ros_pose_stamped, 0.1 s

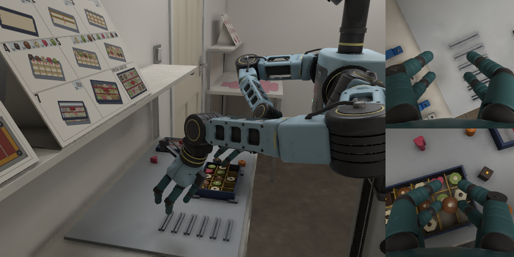R 392 -56 905, 62 -18 -76, -28 -96 -1, 22, tips 19 -19 131, 19 19 131, -19 20 131, -19 -20 131. L 461 312 943, 38 -18 -91, -42 -91 1, 48, tips 19 32 131, 19 -32 131, -19 -32 131, -19 32 131. Base. Camera 250 999 1364, 22 -92 -32, -97 -23 1
right_pose: {position: {x: 0.3921, y: -0.0565, z: 0.9047}, orientation: {x: 0.929, y: -0.136, z: 0.341, w: 0.046}}
right_gripper: {position: 0.0219}
right_thumb: {thumb_x: 0.0186, thumb_y: -0.0189, thumb_z: 0.1310}
right_index: {index_x: 0.0186, index_y: 0.0192, index_z: 0.1310}
right_middle: {middle_x: -0.0186, middle_y: 0.0204, middle_z: 0.1315}
right_ring: {ring_x: -0.0186, ring_y: -0.0204, ring_z: 0.1313}
left_pose: {position: {x: 0.4607, y: 0.3123, z: 0.9430}, orientation: {x: 0.954, y: -0.209, z: 0.210, w: 0.050}}
left_gripper: {position: 0.0477}
left_thumb: {thumb_x: 0.0187, thumb_y: 0.0321, thumb_z: 0.1312}
left_index: {index_x: 0.0186, index_y: -0.0317, index_z: 0.1313}
left_middle: {middle_x: -0.0186, middle_y: -0.0315, middle_z: 0.1311}
left_ring: {ring_x: -0.0186, ring_y: 0.0316, ring_z: 0.1311}
base: {forward: 0.0000, left: 0.0000, turn_left: 0.000}

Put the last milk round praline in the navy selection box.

right_pose: {position: {x: 0.3668, y: -0.0451, z: 0.8963}, orientation: {x: 0.932, y: -0.127, z: 0.337, w: 0.045}}
right_gripper: {position: 0.0222}
right_thumb: {thumb_x: 0.0186, thumb_y: -0.0188, thumb_z: 0.1312}
right_index: {index_x: 0.0186, index_y: 0.0195, index_z: 0.1311}
right_middle: {middle_x: -0.0186, middle_y: 0.0135, middle_z: 0.1296}
right_ring: {ring_x: -0.0186, ring_y: -0.0135, ring_z: 0.1294}
left_pose: {position: {x: 0.4608, y: 0.3122, z: 0.9428}, orientation: {x: 0.954, y: -0.208, z: 0.210, w: 0.049}}
left_gripper: {position: 0.0483}
left_index: {index_x: 0.0186, index_y: -0.0326, index_z: 0.1311}
left_middle: {middle_x: -0.0186, middle_y: -0.0311, middle_z: 0.1305}
left_ring: {ring_x: -0.0186, ring_y: 0.0312, ring_z: 0.1305}
